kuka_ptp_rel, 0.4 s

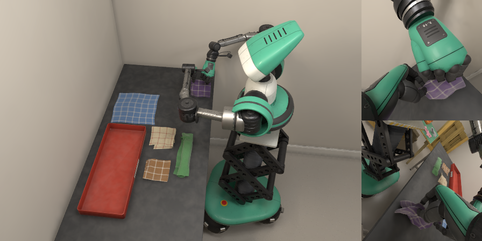R joints 70 88 -69 129 111 -64 -72, 350 -236 967, 22 -6 -97, -21 97 -11, 0, tips 14 38 124, 16 55 125, 6 44 65, -10 43 58, -21 41 53. L joints 88 5 -89 83 86 -47 -1, 432 -218 971, -2 -9 -100, -21 97 -9, 0, tips 16 -40 123, 17 -55 124, 6 -45 63, -11 -43 56, -22 -41 51. Torso joints 278. Base. Camera 15 1218 2229, 22 -64 -74, -94 -33 0

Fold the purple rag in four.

R: PTP_REL {A1 -2.20, A2 -5.48, A3 -1.96, A4 3.38, A5 -11.13, A6 2.08, A7 9.66}
R: GRIP(0.3)
L: PTP_REL {A1 -3.88, A2 7.81, A3 -1.29, A4 7.81, A5 -3.83, A6 5.02, A7 0.20}
